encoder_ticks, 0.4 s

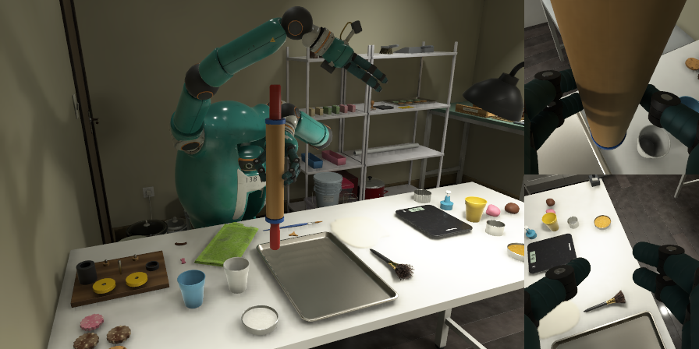R joints 135 55 -96 47 139 -63 67, 660 -128 542, 57 58 -58, 71 -70 0, 33, tips 0 -26 145, 12 24 146, -12 25 147. L joints 98 1 -43 71 -131 60 -67, 507 -326 319, 44 -75 -50, -86 -50 0, 38, tips 0 27 145, 12 -27 146, -12 -28 147. Torso joints 474. Base. Camera 1116 -1034 652, -64 69 -33, 74 67 -3
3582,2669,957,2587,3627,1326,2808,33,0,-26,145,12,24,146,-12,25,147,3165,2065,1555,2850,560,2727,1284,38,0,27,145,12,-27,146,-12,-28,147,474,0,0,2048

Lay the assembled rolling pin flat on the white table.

3581,2672,957,2592,3627,1328,2808,33,0,-26,145,12,25,146,-12,25,147,3166,2064,1555,2850,560,2728,1285,23,0,2,135,12,-7,140,-12,-5,140,474,-4,23,2200
